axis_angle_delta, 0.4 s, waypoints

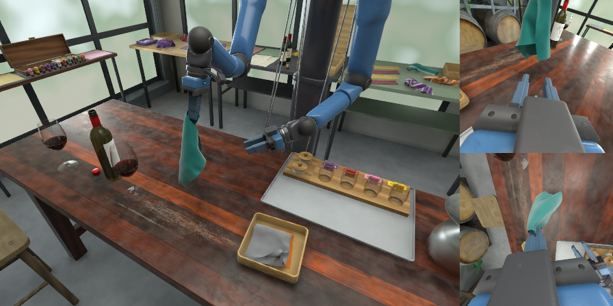R 607 -115 337, 24 -1 -97, -94 -24 -23, 2. L 457 5 174, 67 -68 -31, -71 -70 1, 31. Base. Camera 1130 426 724, -64 -49 -59, -60 80 -1

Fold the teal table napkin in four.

right position: -0.1 0.6 0.3; rotation: -0.27 -0.04 0.96 12.8; gripper: 0.4
left position: 0.0 0.0 0.0
base: 0.0 0.0 0.0
